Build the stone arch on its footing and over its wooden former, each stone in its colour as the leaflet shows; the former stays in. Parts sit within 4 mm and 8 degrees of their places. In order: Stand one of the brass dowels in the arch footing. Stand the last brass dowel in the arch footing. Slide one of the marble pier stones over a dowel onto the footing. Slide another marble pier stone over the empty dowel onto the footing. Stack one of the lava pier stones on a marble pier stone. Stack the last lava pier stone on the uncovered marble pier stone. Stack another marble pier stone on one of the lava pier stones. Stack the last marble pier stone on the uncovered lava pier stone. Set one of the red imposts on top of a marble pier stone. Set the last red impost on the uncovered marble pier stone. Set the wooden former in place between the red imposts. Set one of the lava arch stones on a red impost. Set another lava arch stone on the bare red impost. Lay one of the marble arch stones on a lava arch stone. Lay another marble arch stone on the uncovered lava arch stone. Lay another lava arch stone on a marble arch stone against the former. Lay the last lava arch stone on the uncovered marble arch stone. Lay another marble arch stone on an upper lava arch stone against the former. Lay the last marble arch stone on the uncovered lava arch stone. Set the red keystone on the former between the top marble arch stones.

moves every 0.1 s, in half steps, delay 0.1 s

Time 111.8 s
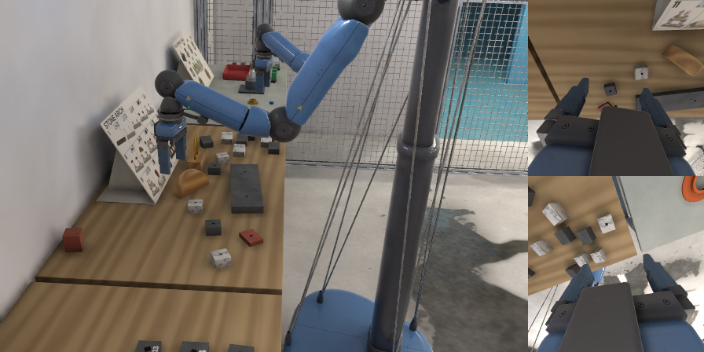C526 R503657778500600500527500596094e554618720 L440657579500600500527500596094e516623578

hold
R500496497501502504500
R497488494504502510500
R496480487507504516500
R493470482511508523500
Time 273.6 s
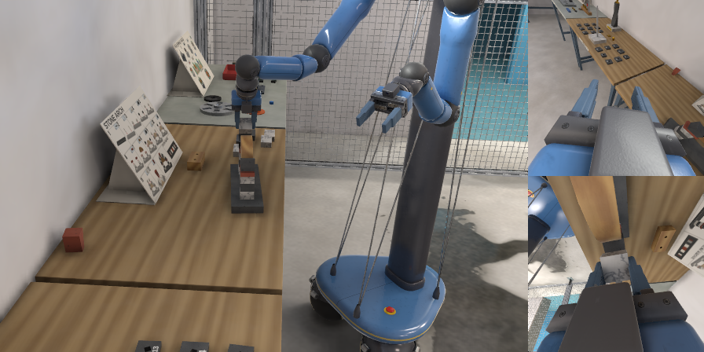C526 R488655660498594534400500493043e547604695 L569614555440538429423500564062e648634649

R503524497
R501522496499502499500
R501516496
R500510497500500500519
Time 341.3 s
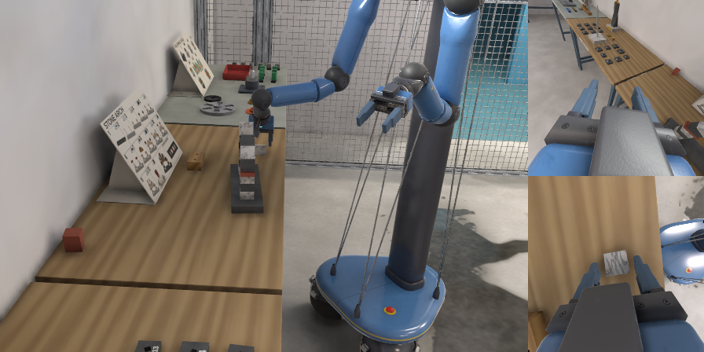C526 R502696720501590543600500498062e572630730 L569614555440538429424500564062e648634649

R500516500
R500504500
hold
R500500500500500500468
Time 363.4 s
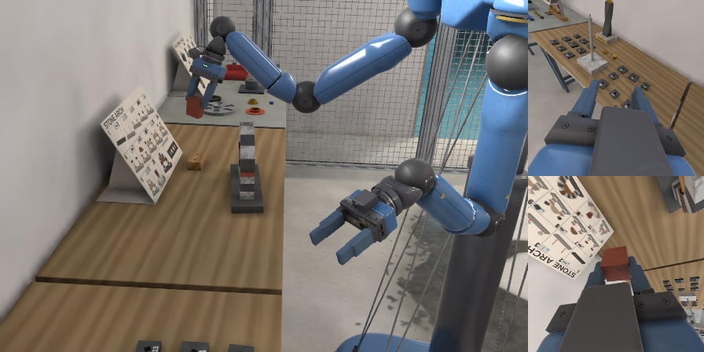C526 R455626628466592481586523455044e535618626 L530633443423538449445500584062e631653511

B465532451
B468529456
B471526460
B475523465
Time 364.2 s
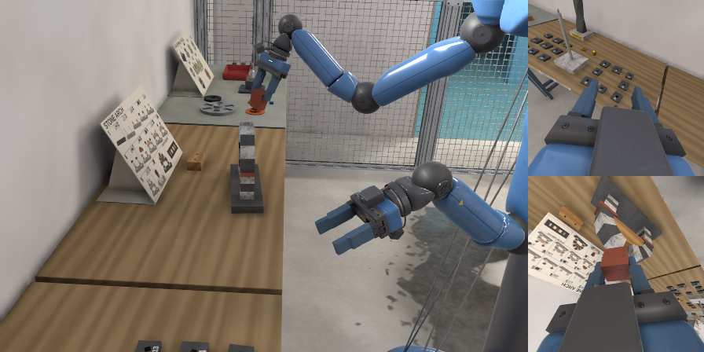C526 R500625649463592490574523437044e580618629 L531633452413537468466500594062e646653494

hold
hold
hold
hold
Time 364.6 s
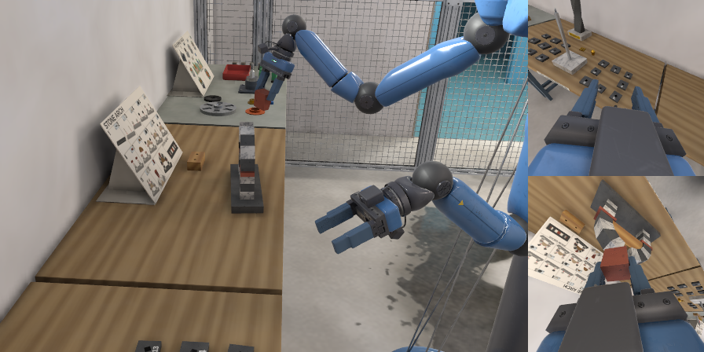C526 R502626650463592490573523436044e583618629 L531633453413538469467500594062e646653493

hold
hold
R500496497504490501500
R497496497510478501500
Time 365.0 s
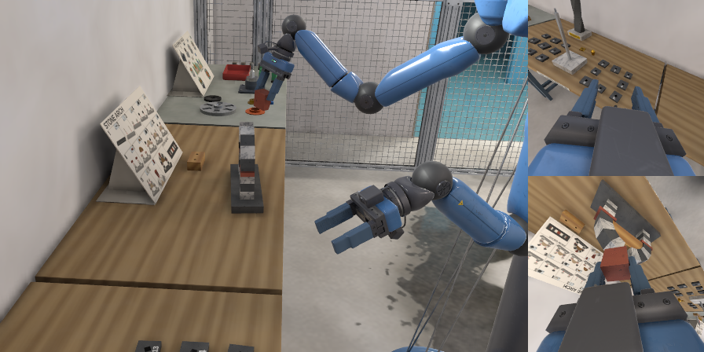C526 R502626650463592490574523437044e583618629 L531633452413538469467500594062e646653493

R496494496516464501500
R494492494521452504500
R493492493525442506500
R493492490525438506500
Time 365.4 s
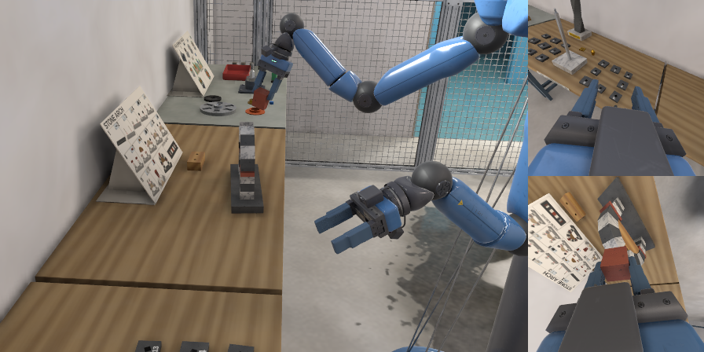C526 R500625649464593491589532466044e582617629 L531633453413538469467500594062e647653493

R493492490527438504500
R491494492528438503500
R491496492528438503500
R493496493528438503500
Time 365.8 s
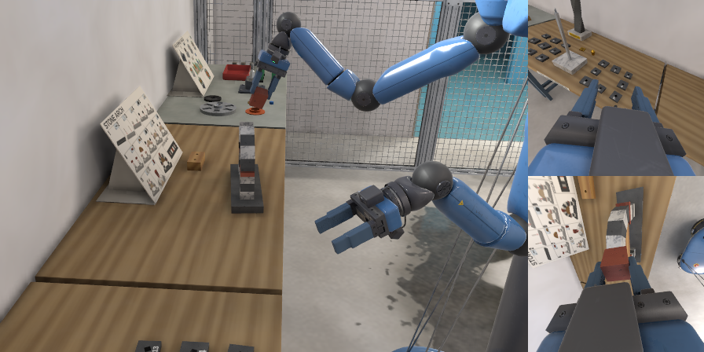C526 R498624647465593493592536518044e580615627 L531633453413538469467500594062e646653493

R493496493528438500500
R494498492528438497500
R494498492528438497500
R493498493528438497500
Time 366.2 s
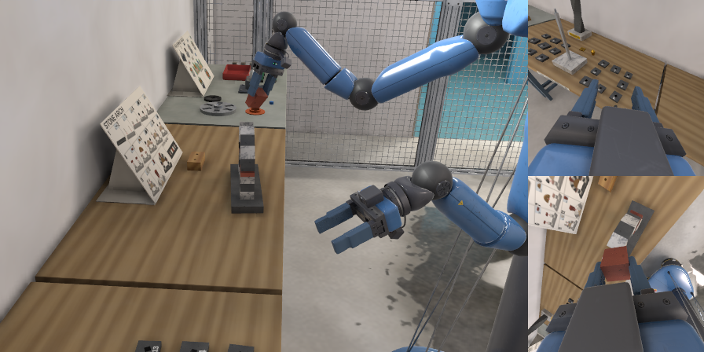C526 R497624645468595498572526565044e578614625 L531633453413538469467500594062e646653493

R493498493527438496500
R494500492527438493500
R494502492525438491500
R493502493525438491500
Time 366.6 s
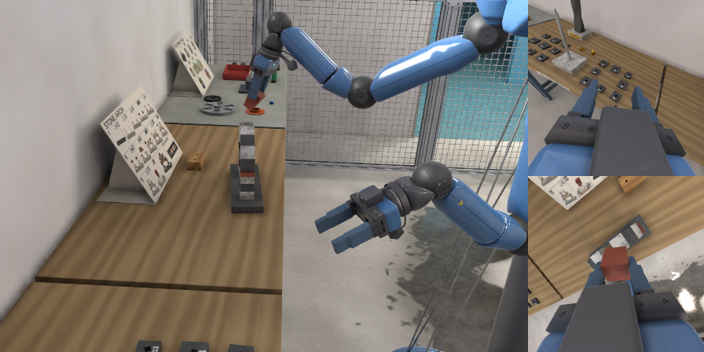C526 R495624644472596503533507594044e576612623 L531633453413538469467500594062e646653493

R494502494524440490500
R496504493523440489500
R496506493523438486500
R494504492521438484500
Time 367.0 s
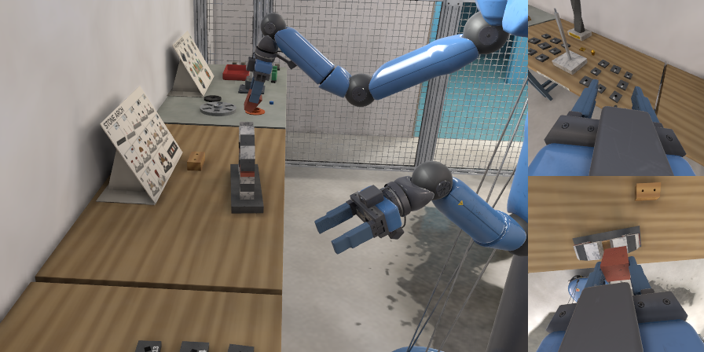C526 R494626642478597508487489598044e574609620 L531633453413538469467500594062e646653493

R496504493518440482500
R496506493517440480500
R496506493514440480500
R496506493513442479500
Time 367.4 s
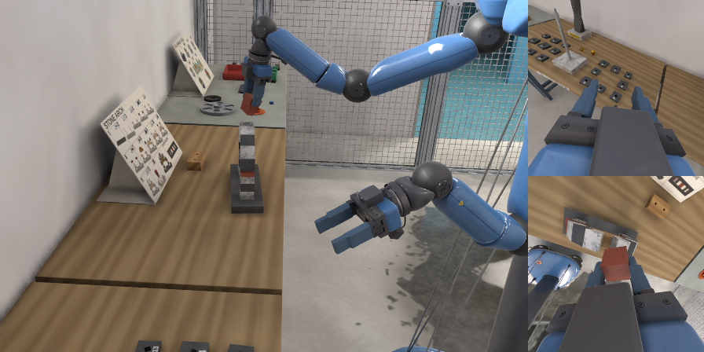C526 R492627641487598513442482579044e571605617 L531633453413538469467500594062e646653493

R499508493510444476500
R499506493508444475500
R496508493510442479500
R493508493511438486500
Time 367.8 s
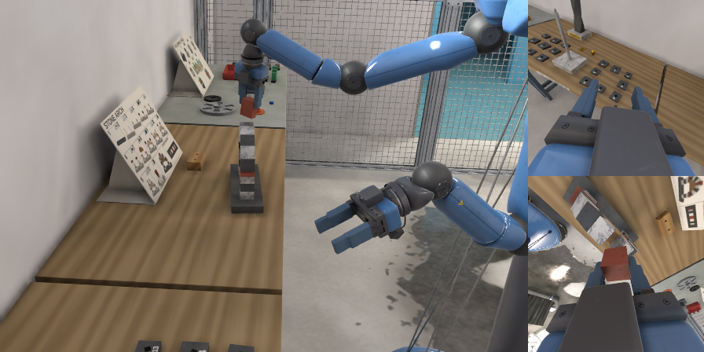C526 R491630640499598518411491545044e567599615 L531633453413538469467500594062e647653493

R493508493511440489500
R493508496508446489500
R494506497507458490500
R497504497506472494500
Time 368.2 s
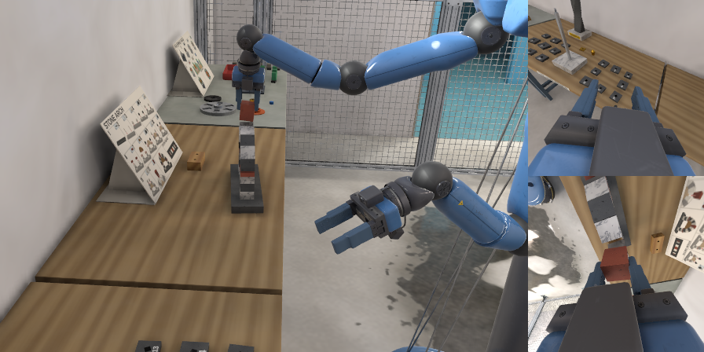C526 R490632638499597524400498503044e566598613 L531633452413538469467500594062e647653493

R500502497503486497500
hold
hold
hold
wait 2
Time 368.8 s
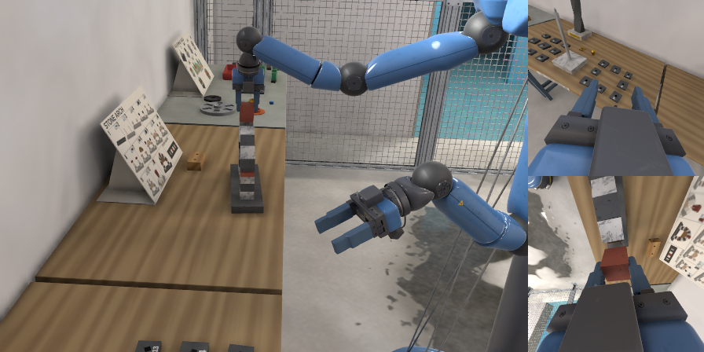C526 R489633638498597526400500494044e566599612 L531633453413538469467500594062e646653493

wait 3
R503510500
R501526499500500497500
R501534499
R499534499
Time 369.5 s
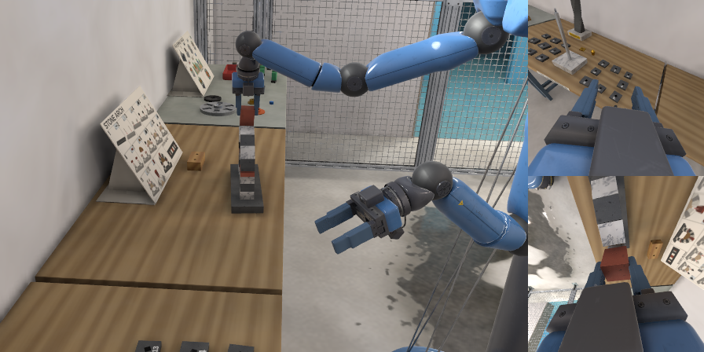C526 R490637638500597526400502494044e566599612 L531633453413538469467500594062e646653493

R500536500
R501532499
R503522500
R500514500500500500518
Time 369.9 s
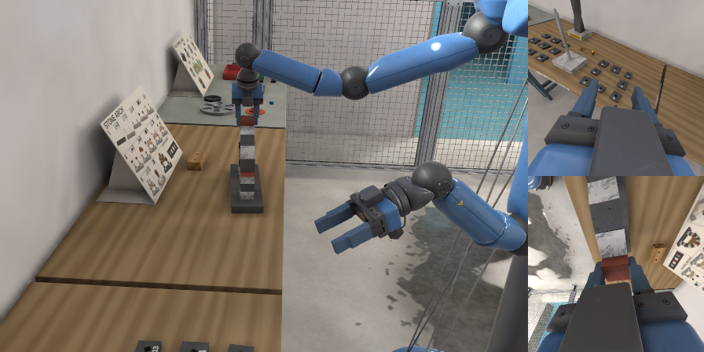C526 R489645638500597526400502494044e567602611 L531633453413538469467500594062e646653493

hold
R500500500
hold
hold
